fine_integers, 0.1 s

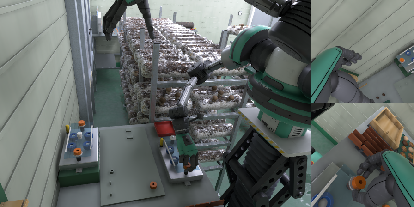R 292 -60 84, 1 0 -100, -17 98 0, 31, tips 15 23 125, 24 69 125, 6 70 125, -10 40 63, -21 39 57. L 533 -51 606, 0 0 -100, -100 0 0, 96, tips 15 12 123, 21 -106 124, 4 -106 125, -13 -107 122, -28 -104 102. Base. Camera 603 526 720, -22 -85 -48, -97 22 6
29163,-5952,8408,-2718,31205,-11,3122,1523,2330,12452,2355,6930,12529,620,6974,12498,-995,4034,6339,-2148,3886,5715,53276,-5073,60590,-22204,22196,34,9600,1504,1199,12309,2111,-10565,12424,395,-10619,12530,-1256,-10690,12154,-2812,-10440,10220,0,0,0

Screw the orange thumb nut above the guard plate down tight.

29088,-5841,8477,-10445,29533,27,3098,1533,2267,12453,2349,6855,12527,616,6899,12493,-995,4034,6539,-2161,3942,5892,53295,-5019,60582,-22213,22207,33,9600,1503,1197,12309,2112,-10565,12424,395,-10619,12530,-1256,-10691,12154,-2812,-10440,10220,-5,-6,-2
